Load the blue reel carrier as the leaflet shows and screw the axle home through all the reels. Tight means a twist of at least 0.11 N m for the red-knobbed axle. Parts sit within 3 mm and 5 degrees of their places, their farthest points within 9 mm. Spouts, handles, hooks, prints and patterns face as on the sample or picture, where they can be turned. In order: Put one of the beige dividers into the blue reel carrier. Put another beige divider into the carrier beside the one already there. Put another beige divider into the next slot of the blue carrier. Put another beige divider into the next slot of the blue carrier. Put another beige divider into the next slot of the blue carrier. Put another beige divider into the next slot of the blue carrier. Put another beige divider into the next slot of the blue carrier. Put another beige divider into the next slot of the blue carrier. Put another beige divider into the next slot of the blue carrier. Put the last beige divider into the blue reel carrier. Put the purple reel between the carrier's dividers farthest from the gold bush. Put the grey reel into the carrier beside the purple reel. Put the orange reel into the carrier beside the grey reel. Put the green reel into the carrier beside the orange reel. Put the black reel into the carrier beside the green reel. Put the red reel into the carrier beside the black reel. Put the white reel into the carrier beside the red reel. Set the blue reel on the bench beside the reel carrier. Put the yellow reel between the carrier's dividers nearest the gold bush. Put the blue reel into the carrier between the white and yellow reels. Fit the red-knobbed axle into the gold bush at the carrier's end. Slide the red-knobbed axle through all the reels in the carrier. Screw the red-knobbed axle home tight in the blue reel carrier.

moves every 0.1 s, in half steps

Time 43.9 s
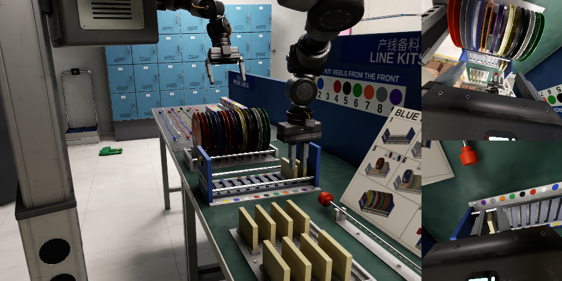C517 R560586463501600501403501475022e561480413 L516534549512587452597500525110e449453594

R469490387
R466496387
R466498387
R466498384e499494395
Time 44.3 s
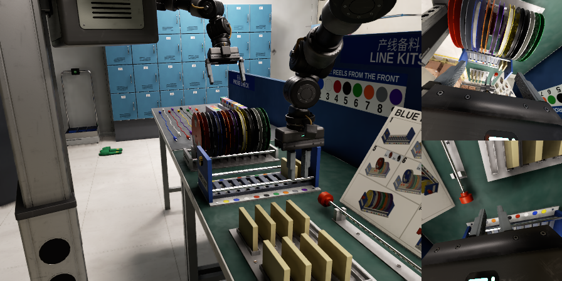C517 R554584440501600500403501475025e564478391 L516534549512587452597500525110e449453594

R466500384e494492395
R469500387e488490397
R475506400e483494407
R482510418e481498423
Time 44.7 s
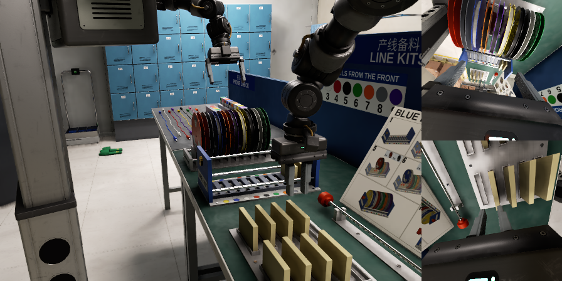C517 R547584418501600500403501475025e562477371 L516534549512587452597500525110e449453594

R491510453
hold
hold
hold
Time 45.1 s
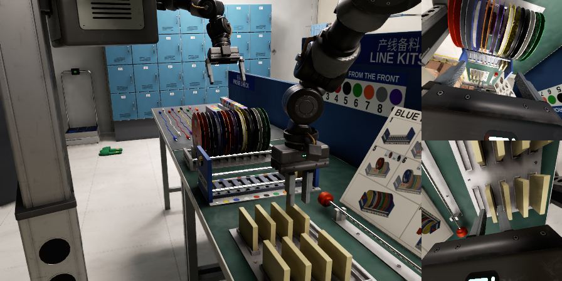C517 R546586412501600500403501475025e560477365 L516534549512587452597500525110e449453594

hold
R500520500
R500538500501500502500
R500544500
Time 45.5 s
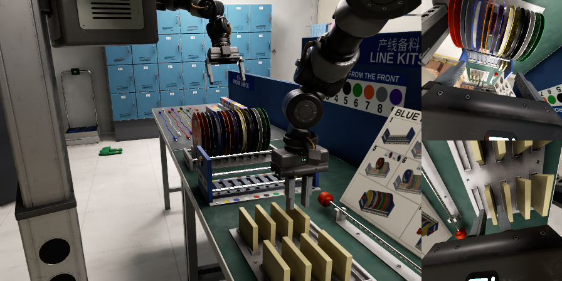C517 R546588412500600500403500475025e560480366 L516534549512587452597500525110e449453594

R500534500
R500518500
R500506500
hold
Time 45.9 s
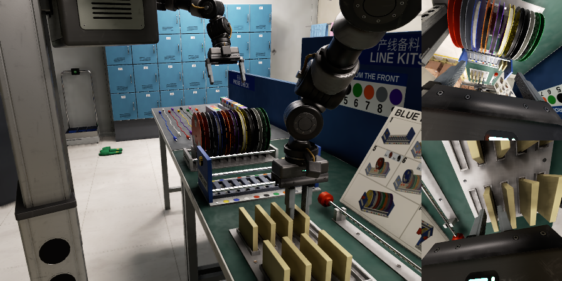C517 R547594412500600501403500475025e559483367 L516534549512587452597500525110e449453594

R500500500500500500475
hold
hold
hold
hold
